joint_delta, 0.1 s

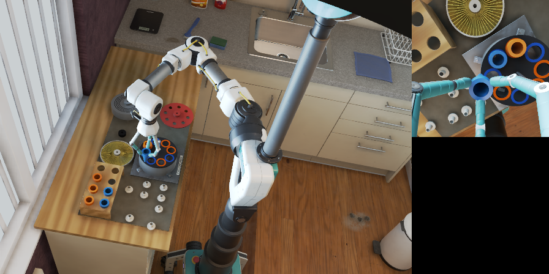R joints 95 68 -96 122 -90 87 36, 381 -243 174, 1 0 -100, -95 -31 -1, 32, tips 0 -22 199, 21 12 199, -19 11 199. Torso joints 479. Base. Camera 388 827 1610, -14 -62 -77, -99 5 14

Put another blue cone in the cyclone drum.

R496539500532496504493485t500512497i482490493m516489494 B500500500
